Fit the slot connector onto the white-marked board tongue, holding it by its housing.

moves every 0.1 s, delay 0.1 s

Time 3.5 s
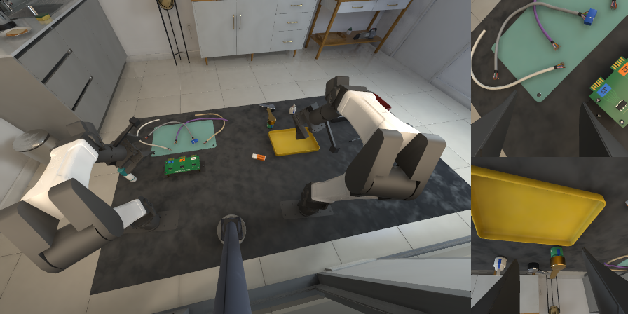C557 R570632367470584545413495451075 L409632351511581558559541431075

hold
L505499500500503503500
L512498500499507508500
L521497499498513515500
L528498499497517520500
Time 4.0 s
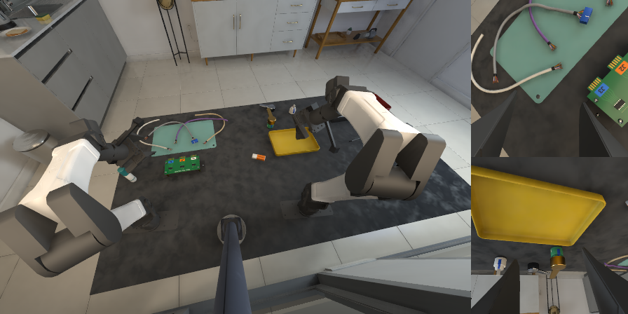C557 R570632367469584545413495451075 L413631351508583556549545426075

L532499499497521525500
L534499499497523527500
L533500499497525528500
L532501499497525528500
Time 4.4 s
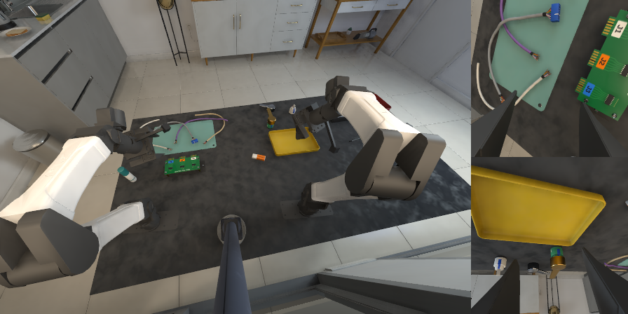C557 R570632367469584545413495451075 L424631351497585552515552416075

L531504499497525528500
L529506499497525528500
L526508499497524528500
L525509500497524529500
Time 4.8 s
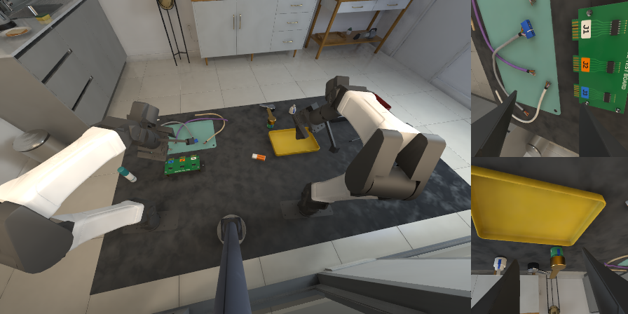C557 R570632367469584545413495451075 L436633351481583553464544418075

L523511500497525529500
L521512500496525528500
L519513500497524527500
L516513501498521525500
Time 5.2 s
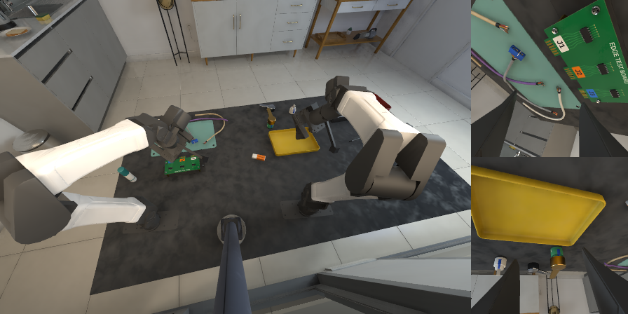C557 R570632367469584545413495451075 L444637351471577556431524431075

L513512501498518521500
L510510501498514516500
L506507501499509511500
hold
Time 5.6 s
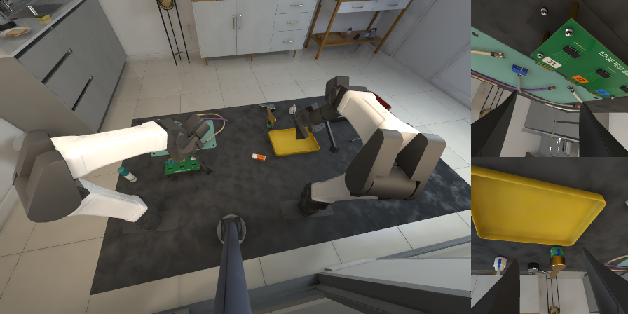C557 R570632367469584545413495451075 L448641351465571561415502448075

hold
hold
L501503514499501500477
L501506529498502500500
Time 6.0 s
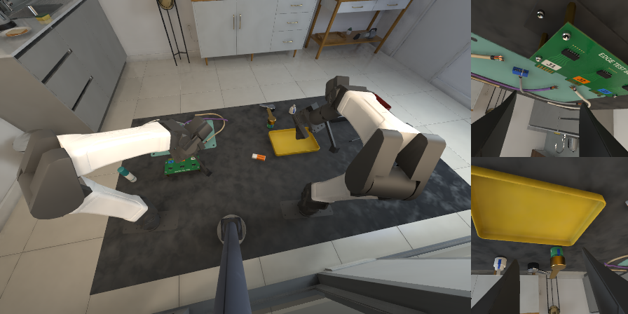C557 R570632367469584545413495451075 L448642352464570562414500450071

L502510545496503500500
L502514552495504500500
L502519550494504500500
L501522542494504500500
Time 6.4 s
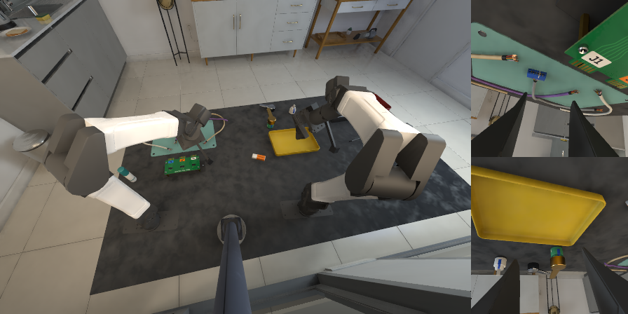C557 R570632367469584545413495451075 L449647370467573559411497454052

L500522530495503500500
L500519519497502500500
L500512510
hold
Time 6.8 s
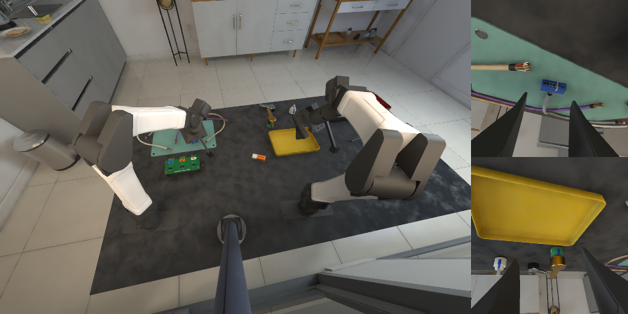C557 R570632367470584545413495451075 L449654379468576557410495456052

L501502501
hold
L500501501499500499500
L498501501495500497500
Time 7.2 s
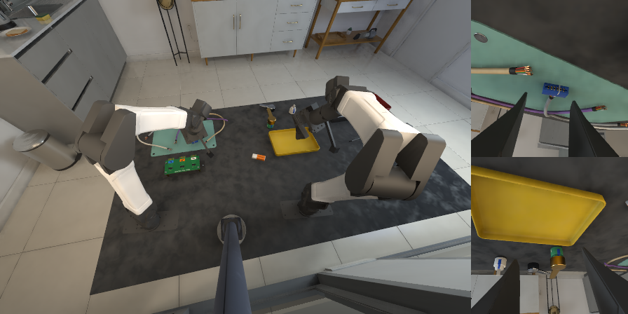C557 R570632367469584545413495451075 L449654379468576557410495456052

L496503501491500495500
L495505500488499494500
L496508500487499494493
L497510499491499496500
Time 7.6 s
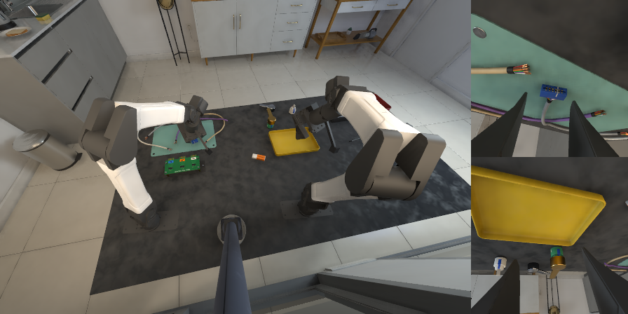C557 R570632367469584545413495451075 L448656379473584547410496456052

L497511499
L498509499
L500506500
hold
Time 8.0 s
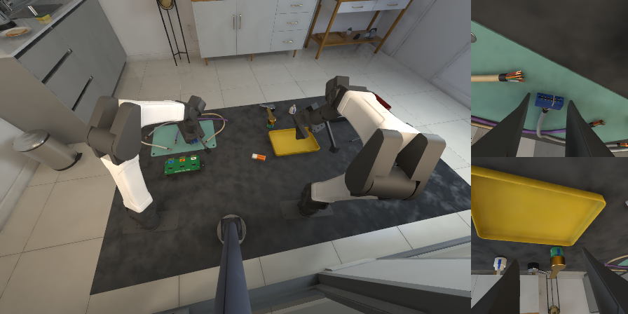C557 R570632367469584545413495451075 L447659379474587542410495456045

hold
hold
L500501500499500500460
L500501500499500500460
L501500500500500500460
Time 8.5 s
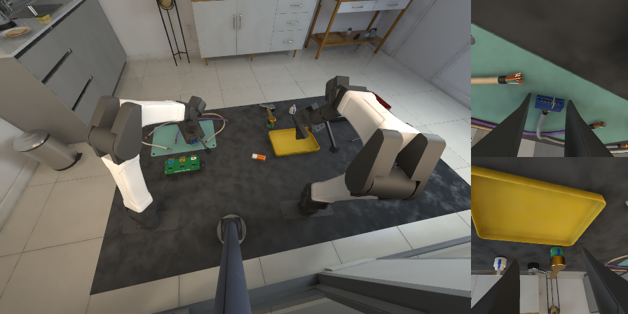C557 R570632367469584545413495451075 L447660379474587542410495456033

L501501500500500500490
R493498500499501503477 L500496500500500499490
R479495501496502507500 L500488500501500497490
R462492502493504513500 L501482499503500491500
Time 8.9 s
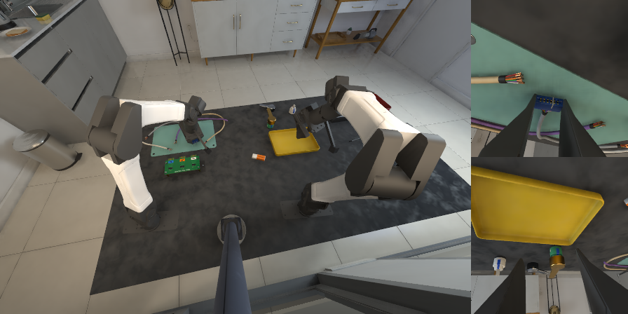C557 R568632367468584545413492452053 L447659379475587542410496456031

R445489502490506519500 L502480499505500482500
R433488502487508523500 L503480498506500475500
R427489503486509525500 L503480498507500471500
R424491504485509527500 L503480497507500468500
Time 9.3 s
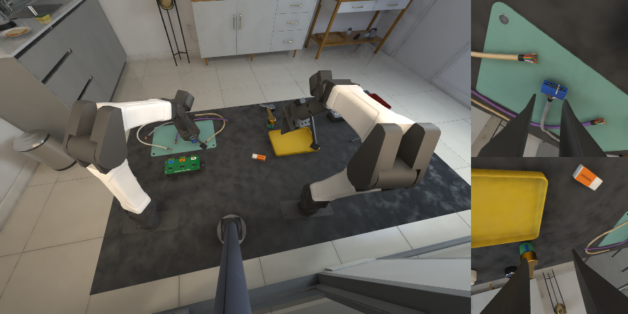C557 R544628368448578536415460464052 L448650379500587549414525456026

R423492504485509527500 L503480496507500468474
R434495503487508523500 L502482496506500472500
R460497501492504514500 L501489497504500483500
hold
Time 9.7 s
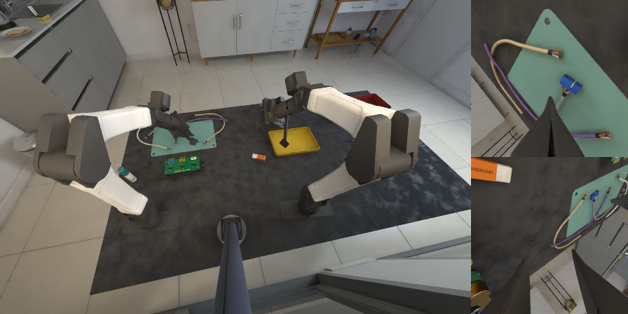C557 R520625369431565530428433480052 L449644377530578555428556459000

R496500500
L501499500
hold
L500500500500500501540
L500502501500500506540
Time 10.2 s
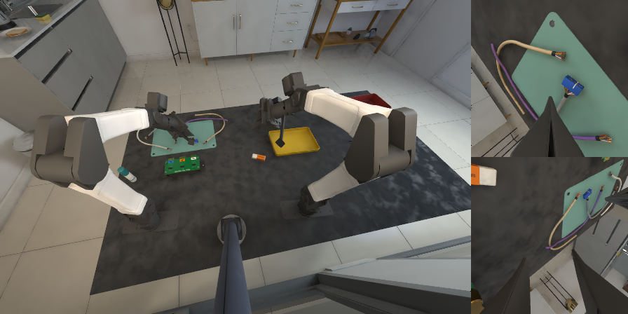C557 R519625369430565530429432480052 L449644377530578555428557459000

L499503502500499512540
L499506502501499518530
L499508502501499522500
L499509502501499525500
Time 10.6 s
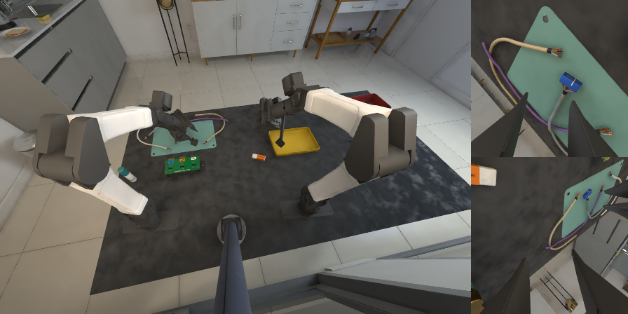C557 R519625369430565530429432480052 L449646378516581556420544459052

L499510502501499525500
L499511502501499525500
L499511502500499525500
L498510502500499522500
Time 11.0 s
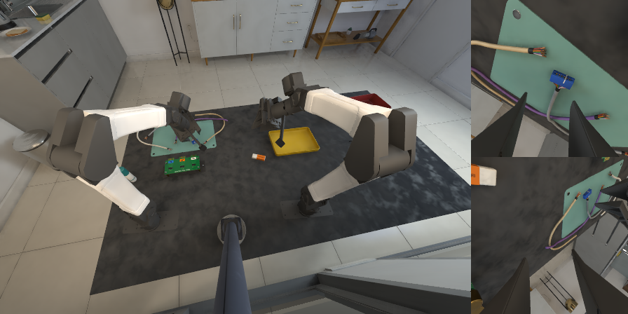C557 R520625369430565530429432480052 L448649379492582557412520458052

L498510501501499519500
L499511501501499513500
L499510501500500509500
L500506501500500504500
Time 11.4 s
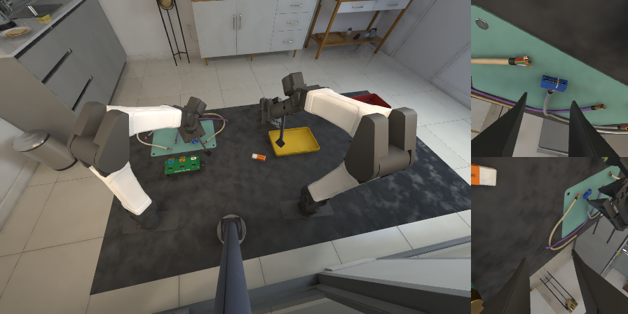C557 R520625369430565530429432480052 L448654379470577557410497457052

hold
L500501501
hold
L500501500
L499505499
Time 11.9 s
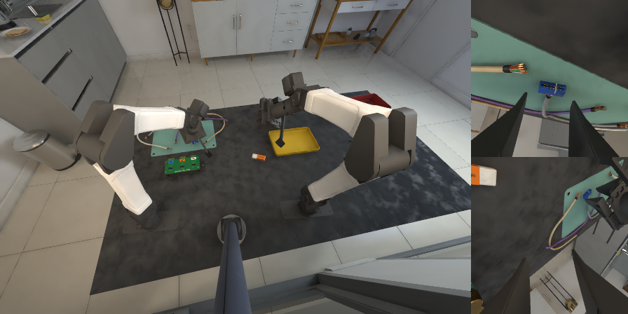C557 R519625369430565530429432480052 L448655379469576557410495457052

L499509499500499501493
L500510499
L500509500501499500500
L500506500
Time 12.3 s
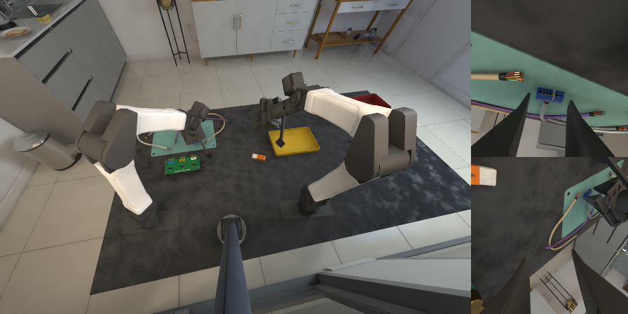C557 R519625369430565530429432480052 L448658379468576556410495456045

L500504501
hold
hold
L500501500500500500460
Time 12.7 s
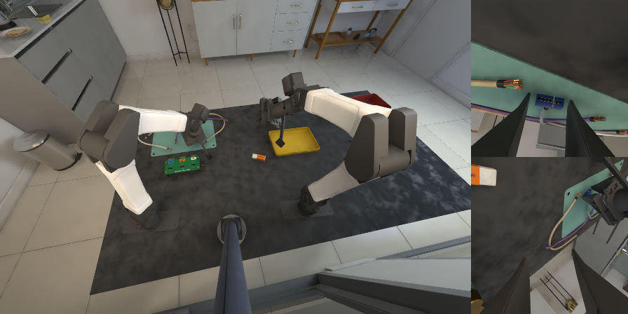C557 R520625369430565530429432480052 L448659379468576557410495456045

L500501500500500500460
L500501500500499500461
hold
hold
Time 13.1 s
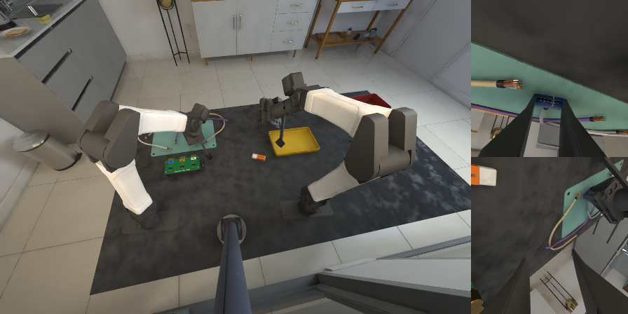C557 R519625369430565530429432480052 L448659379468576557411495456031

R495499500499501502500 L500496500500500499500
R488499500498501504500 L500488499500500496500
R479498501496502508500 L501481499502500490500
R471497502494504511500 L502480499504500482500
R465497503493505513500 L503480498506500474500
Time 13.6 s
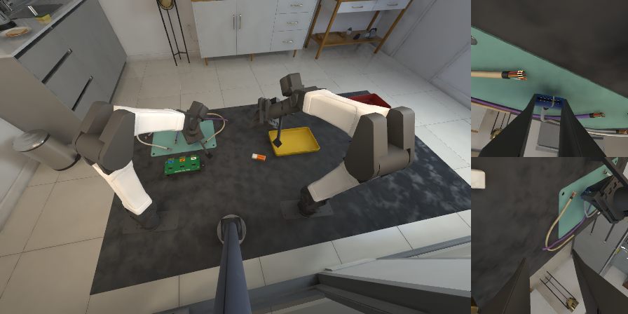C557 R514625369426561529433427484052 L448654379474577558410503455031

R461498503492505514500 L504480498507500470500
R460500503492504515500 L504480497508500468500
R460501503492504515500 L504480497507499468500
R460502502492505515500 L504479496507499467500
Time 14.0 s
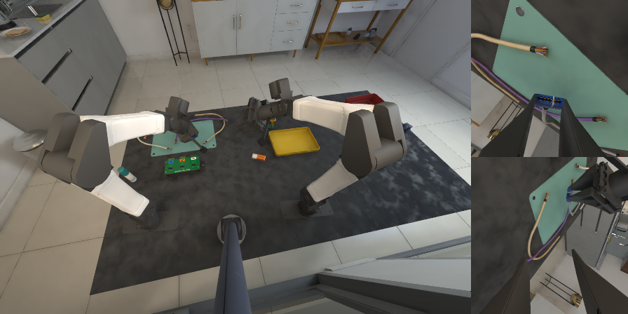C557 R500624371418549529448415496052 L449647378504576565419540457031

R460502502492505514500 L504479495508500467500
R460504502491505514500 L504480494508500467500
R461506502492505514500 L504480493508500467500
R462508502492505515500 L504480492508500467500
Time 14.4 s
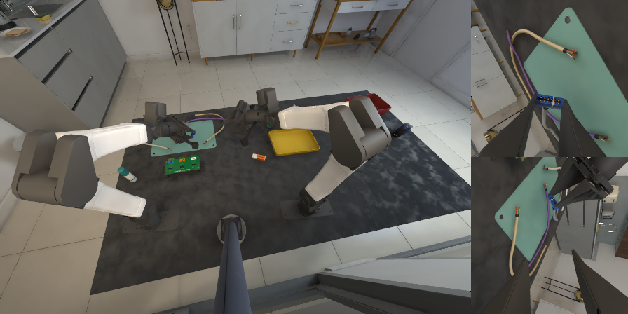C557 R487625372412538530462408507052 L450641376529564571440570461031

R462509503492505515500 L503480491508500467500
R463509503492504514500 L503481492507500469500
R466509503493504512500 L502482492507500471500
R472508502494503510500 L502485492506500476500
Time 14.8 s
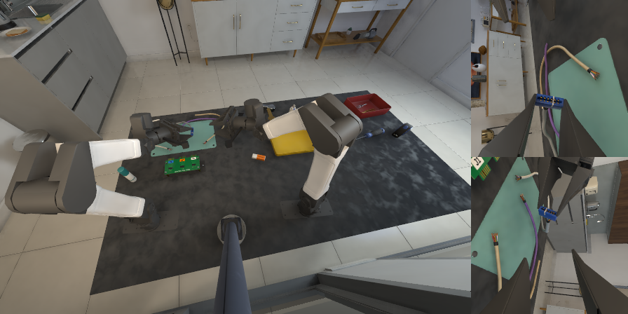C557 R471628373408522533483403520052 L451633373552537577479593470031

R479507501496503508500 L502488492505501481500
R487505501497502505500 L501492494503501487500
R494503501
hold
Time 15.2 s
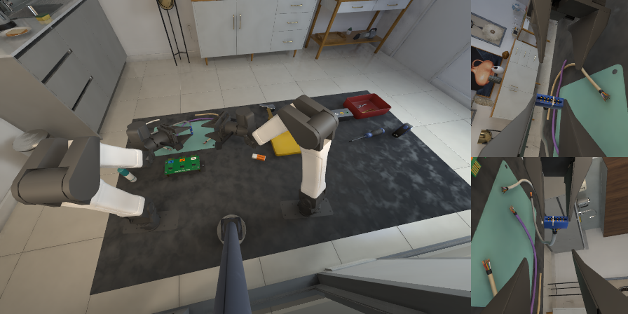C557 R464631374408516535493403525052 L451630371559521578499597474031

hold
hold
hold
hold
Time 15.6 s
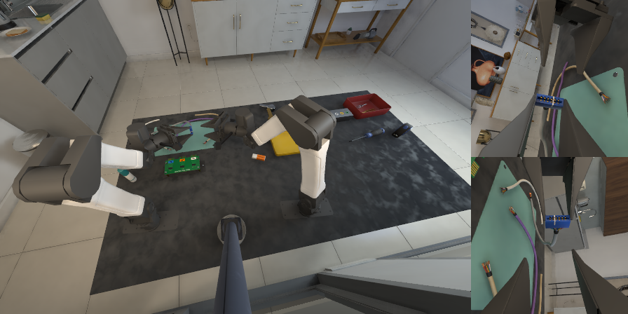C557 R463631373407516535493403525052 L451630371559520578501597474031

R492496500495500501500
R483493499491500502500
R477493499487500503500
R475495500485500503500
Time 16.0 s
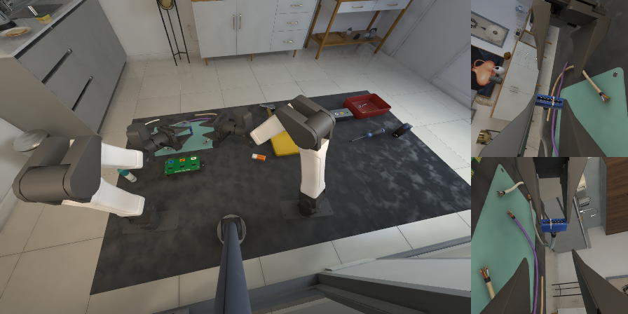C557 R461630373407516534494405530052 L451630371559520578501597474031

R478497501489500502500
R482499502494500501500
R487500502
R492501501
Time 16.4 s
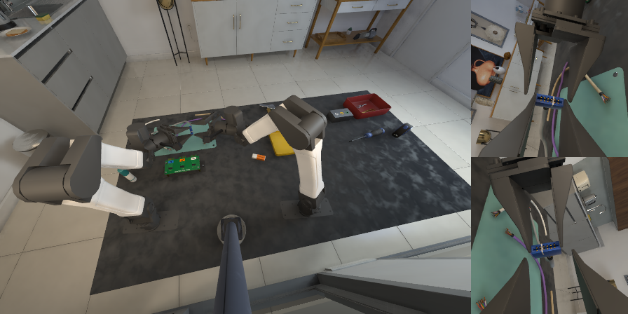C557 R452628374407518531497410543052 L451630371559520578501597474031

R496501501
hold
hold
hold
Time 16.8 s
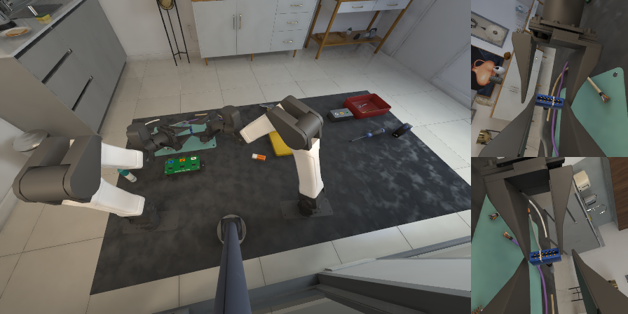C557 R450628374407518531497410543052 L451630371559520578501597474031

R499503502
R499504502
R500503502
R500501501
hold
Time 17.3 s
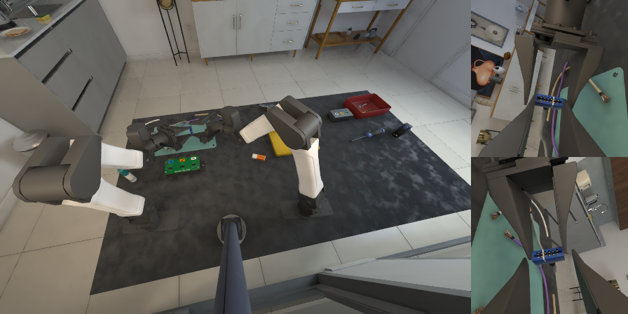C557 R450629374407518531497410544052 L451630371559520578501597474031

R500500501
R500500501500500500460
R500500500500500500460
R500500500500500500460
R500501500500500500469 L501498500
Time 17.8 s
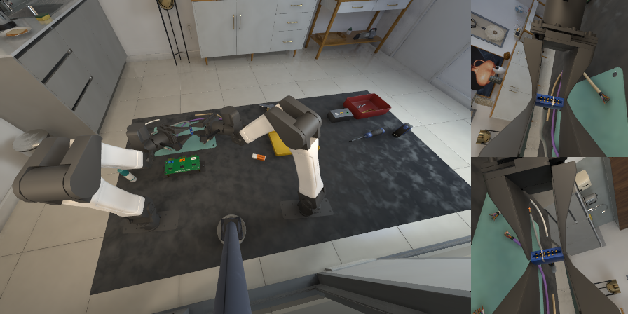C557 R450629375407518531497410543031 L451630370559520578501597474031

hold
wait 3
L500498500501500499517
hold
hold
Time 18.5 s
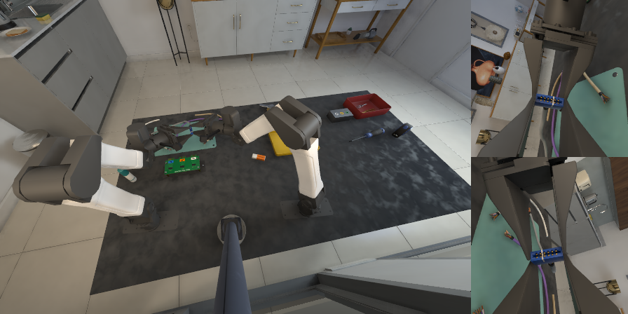C557 R450629374407518531497410543031 L451630370559520578501597475048

hold
L496499496
L488497491
R500501499501500498500 L476497487500500506500
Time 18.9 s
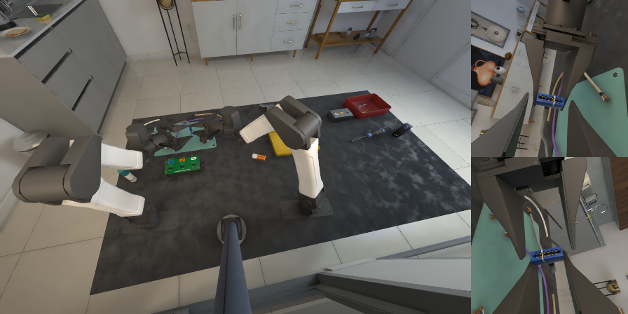C557 R450629374407518531497410543031 L449629369559519578501597475048

R499502498503499493500 L466498486499500516500
R498503498506498488500 L457499488498500524500
R497503496509496483500 L450499493498500529500
R496504495511496478500 L448499498498500529500
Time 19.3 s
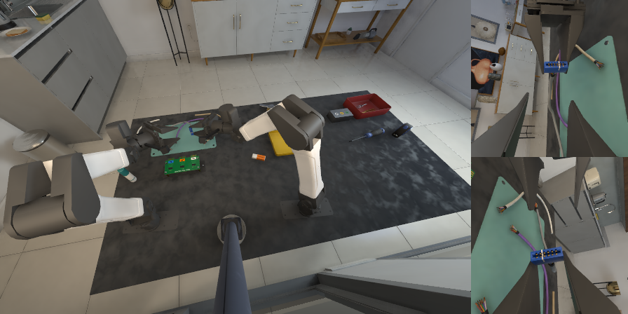C557 R450630373409529530483409537031 L434629365551536578476593473048

R496506494512496475500 L449499502498501527500
R497507494513495474500 L455499505498500522500
R498508494513495473500 L464500506498500516500
R499508494513495473500 L476500504498500510500
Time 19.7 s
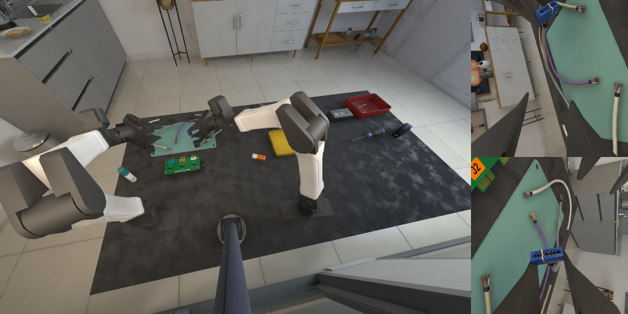C557 R448633371419550531456414524031 L419628367540550577451583472048

R499509494513495473500 L488500502499500505500
R500511493513495473500
R501512493513495472500
R502511494513495472500
